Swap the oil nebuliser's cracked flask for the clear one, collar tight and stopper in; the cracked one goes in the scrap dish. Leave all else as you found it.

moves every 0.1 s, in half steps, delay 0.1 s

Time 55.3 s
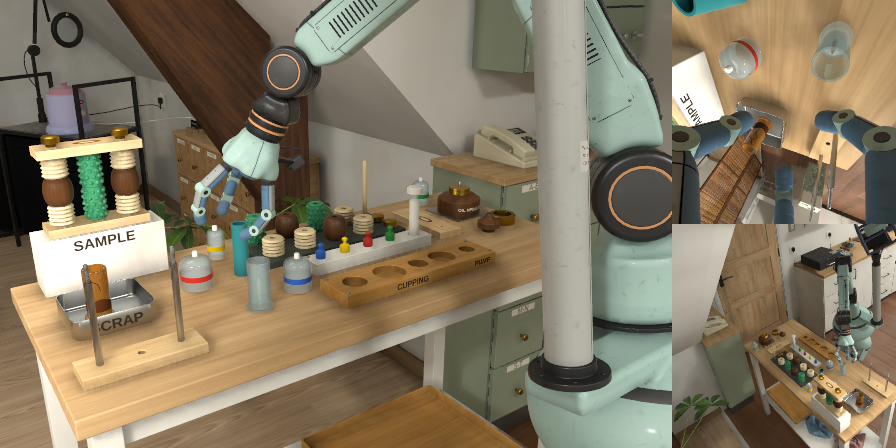C518 R460572491455589502523514404064t500460646i535520647m465520646e560468476

R565508508512484499500
R549516507510488497500
R531522505508490497500
R516524501506492498500
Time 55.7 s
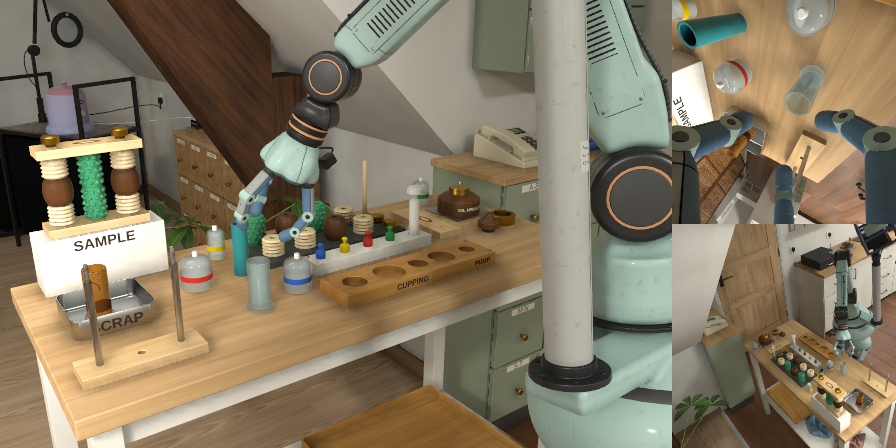C518 R471575493455589505533522408064t500460646i535520647m465520646e566465476

R506516501
hold
hold
hold
R493518500
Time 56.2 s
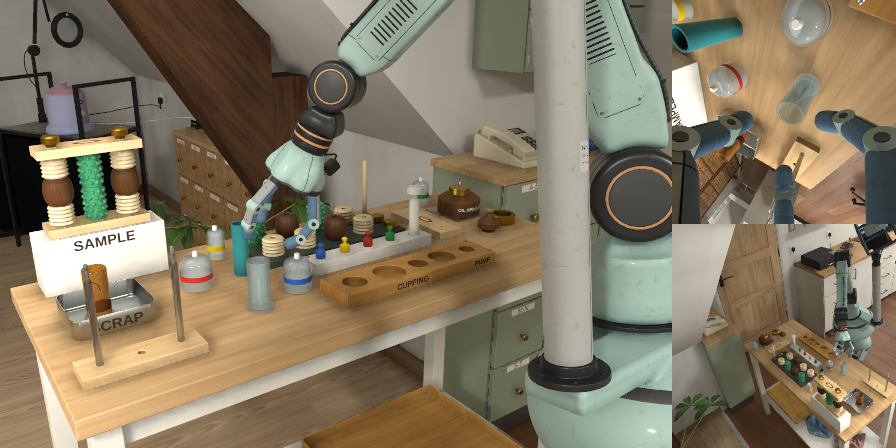C518 R472577493455589505534523409064t500460646i535520647m465520646e566465476

R486540500
R481556501
R484560502
R491556501
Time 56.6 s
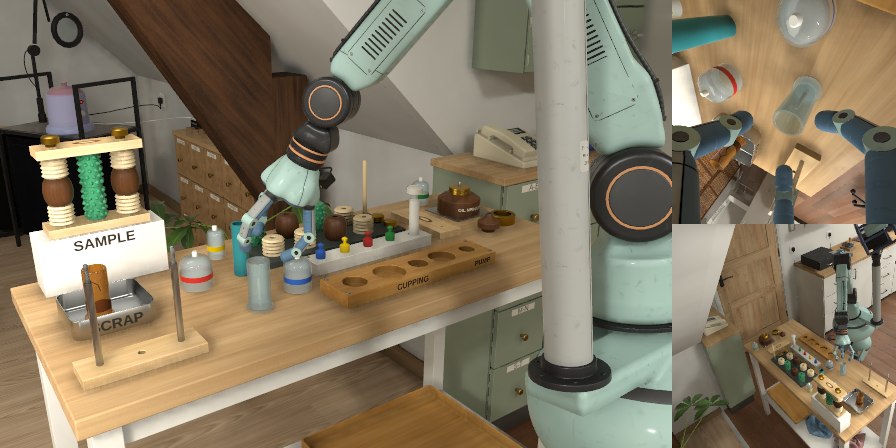C518 R469586493455589505534523409064t500460646i535520647m465520646e557469478

R497550500
R500538500
R500526500
R500514500
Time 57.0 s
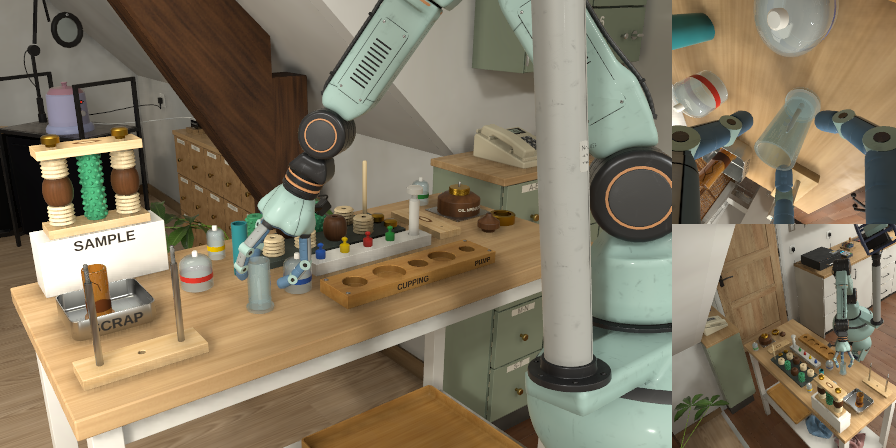C518 R468595493455589505534523409064t500460646i535520647m465520646e551473480

hold
hold
hold
Rt500511500i489494500m510494500
hold
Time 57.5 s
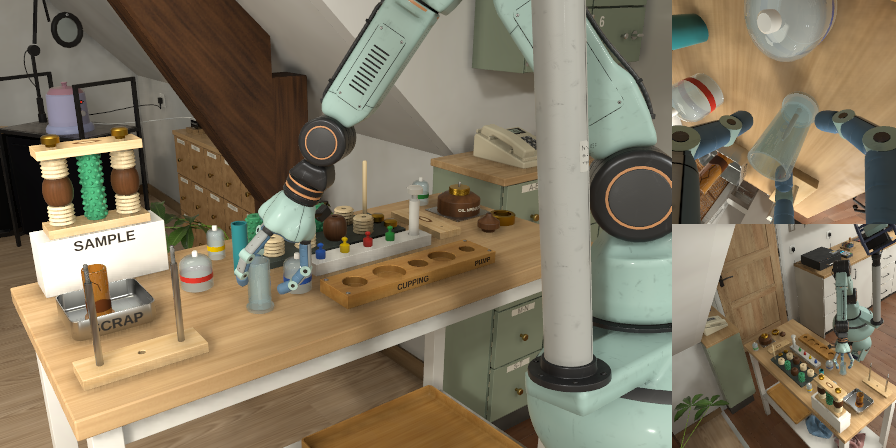C518 R468596493455589505534523409063t500460646i534520647m465520646e551473480

Rt500512500i489493499m510494500
Rt500512500i489493499m510494500
Rt500511500i494496500m510494500
Rt500502498i496498498m503498498
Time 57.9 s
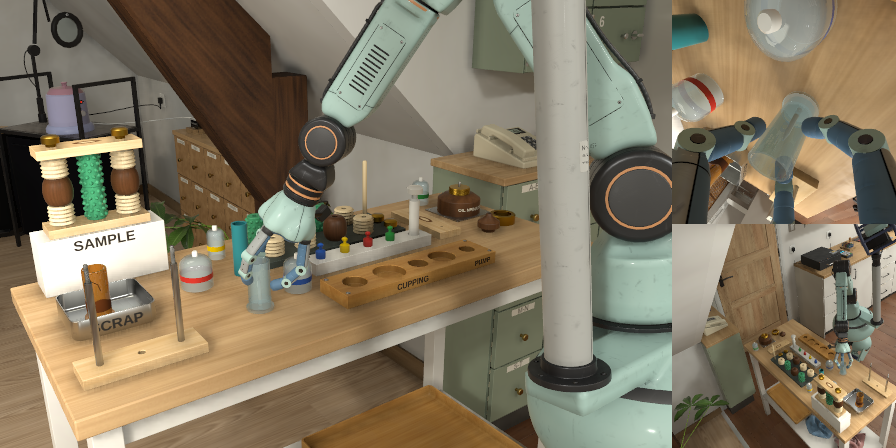C518 R468596493455589505534523409036t500474647i522513647m477513647e551473480

Rt500505496i491494495m509495495
Rt500507496i489493494m511494494
R500488500t500506497i492495496m508496496
R500466500500498500500t500506498m507496497
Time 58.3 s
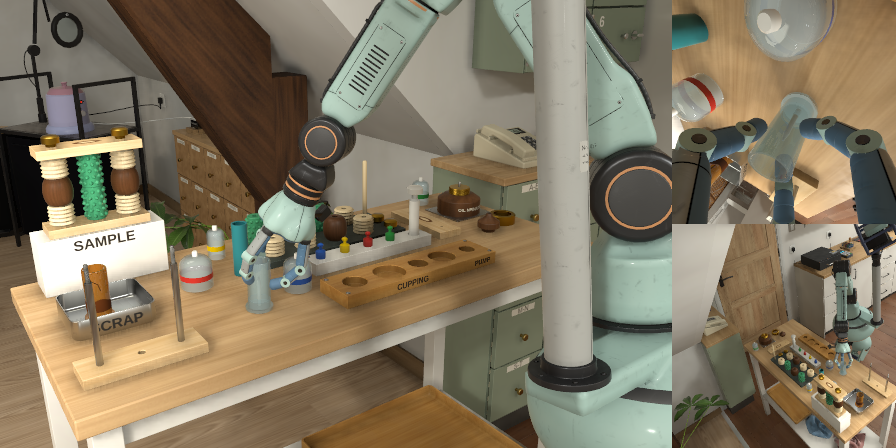C518 R468596493455589505534523409034t500474646i521512646m478513646e551473480

R504440502
R509416509
R517406520499504498500t500507498i490495496m508495497
R527402535499508498500t500508497i489494495m509494496
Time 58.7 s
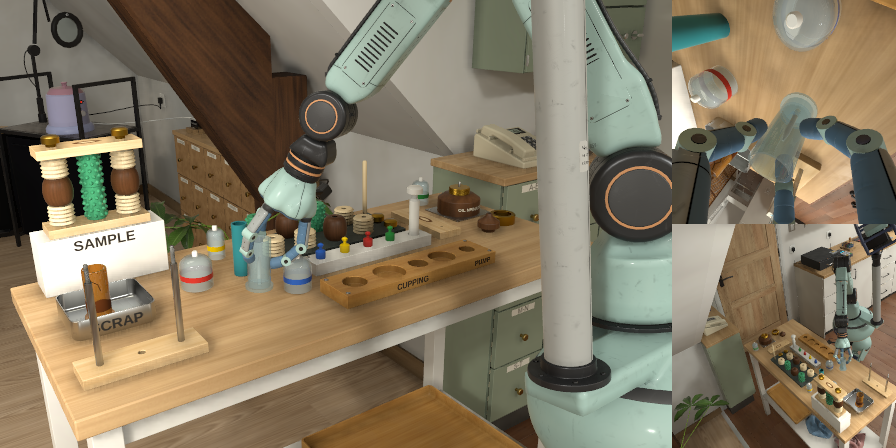C518 R470582494455589505535523409035t500474646i522512646m478513646e563467477

R539412548499514498500t500509496i488493494m511493495
R550424560500518497500
R557442570500522497500
R563456578499526498500t500508497
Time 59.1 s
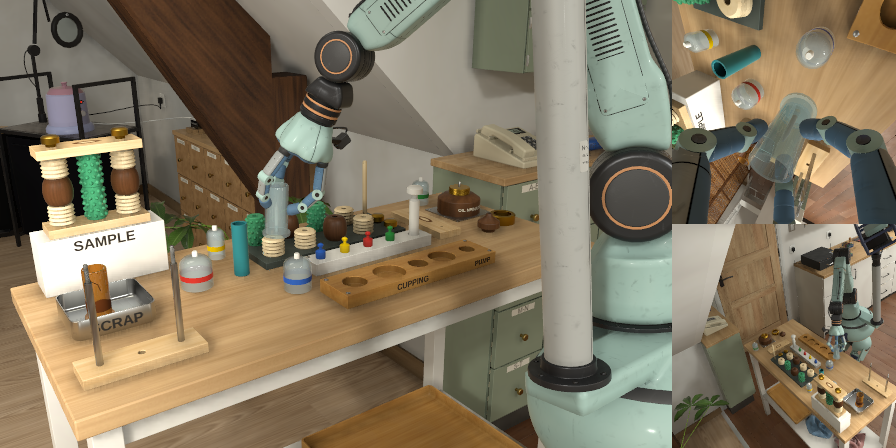C518 R479564506457590509525522406034t500475645i521512646m478513646e577461475

R568470582499530498500
R570480585500532497500
R570490585500532497500
R570496588500534497500
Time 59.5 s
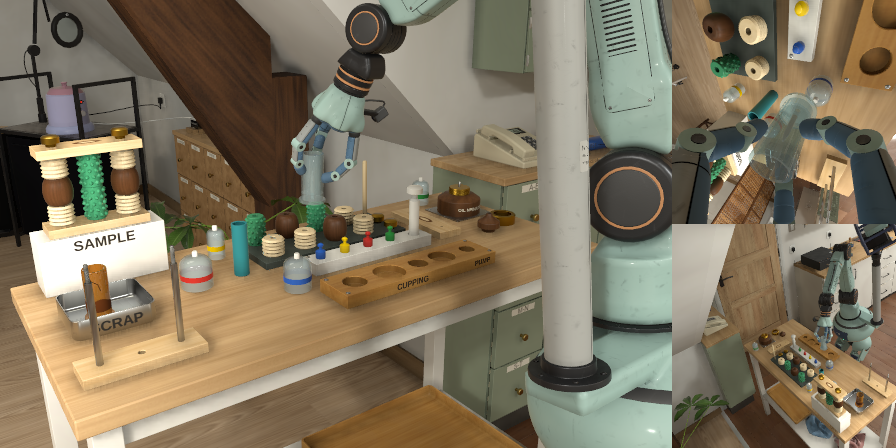C518 R493558524461590518504521402034t500475645i521512646m478513646e584460473

R568500586500534497500
R570500588502536499500
R570500588502534499500
R572500588500534497500
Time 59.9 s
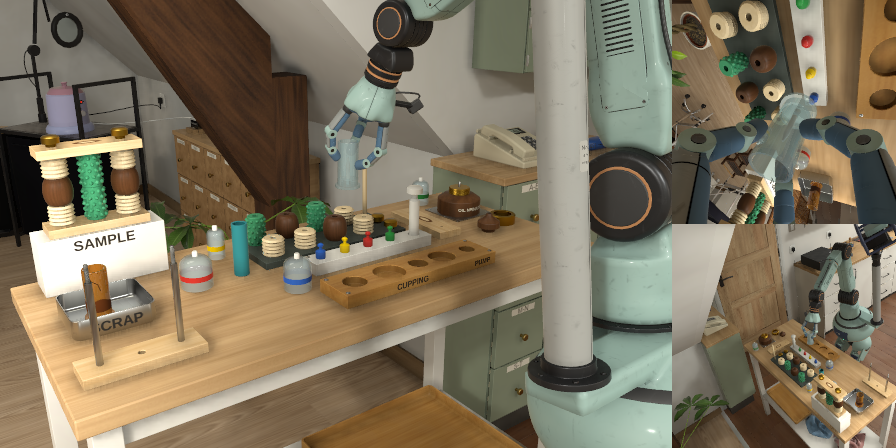C518 R509558543467591526479520404034t500475645i521512646m478513646e585460474

R571502587500534497500
R570502588500536497500
R568502586500534497500
R571500590499532498500
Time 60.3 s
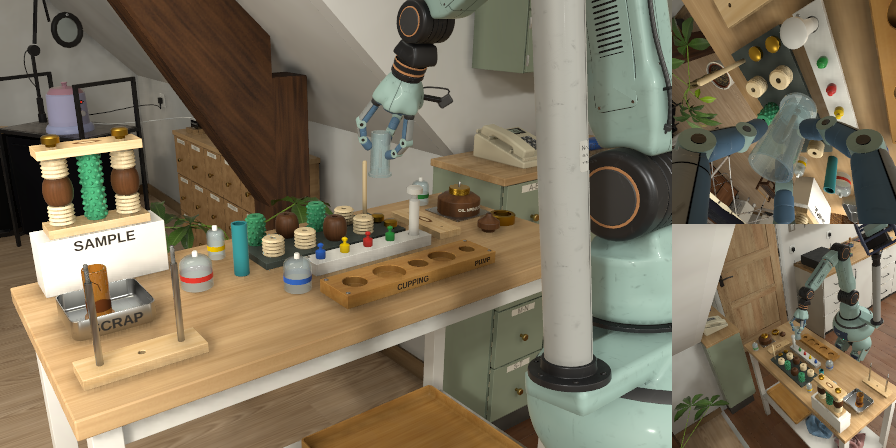C518 R524558562476591533456520412034t500475645i521512646m478513646e584461479

R570502588499532498500
R570502588500532497500
R570502588500530497500
R570500588502528499500
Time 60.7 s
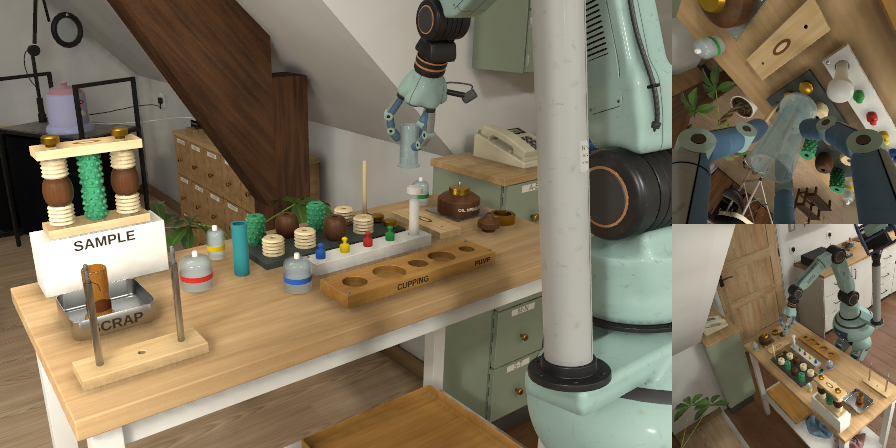C518 R539558581484592536437519425034t500475645i521512646m478513646e582464488

R570500588500528500500
R568502586499526498500
R570506588499524498500
R567510585502522499500
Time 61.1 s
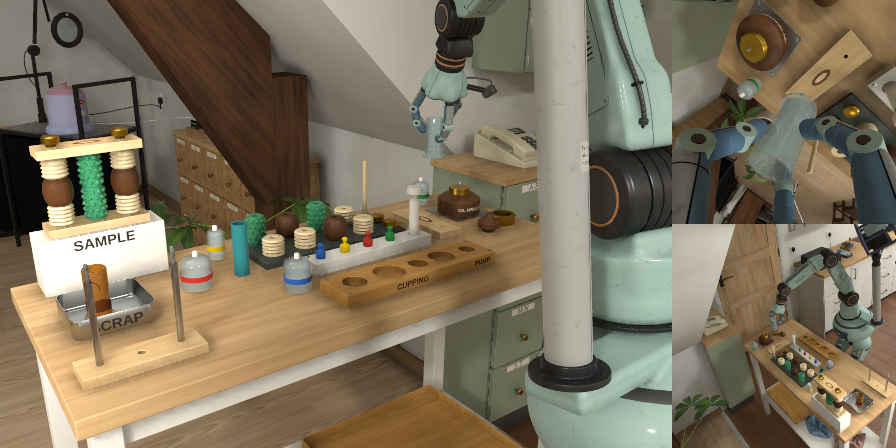C518 R555558600492592537424519438034t500475645i521512646m478513646e582469501

R560520575502520499500
R552536563500516500500i488492494m510492495
R538548547500512500500
R522552528
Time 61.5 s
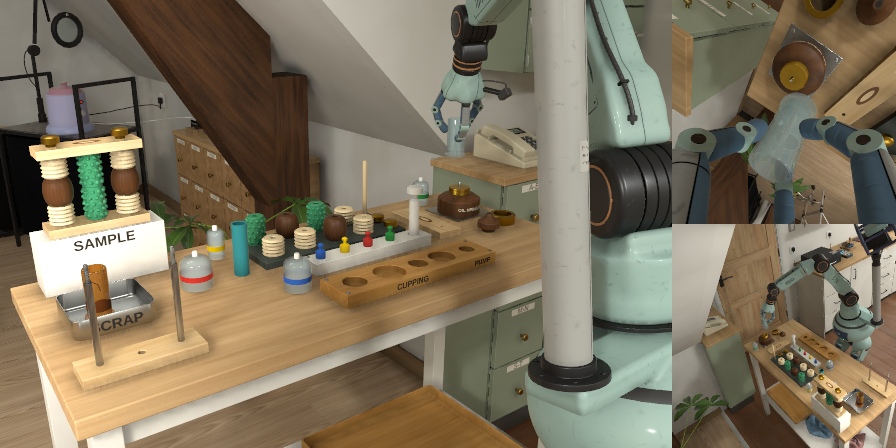C518 R567564616497593537416518449034t500475645i521512646m478512646e583477513

R510548515502504499500
R503538505
R500524500
R499510498
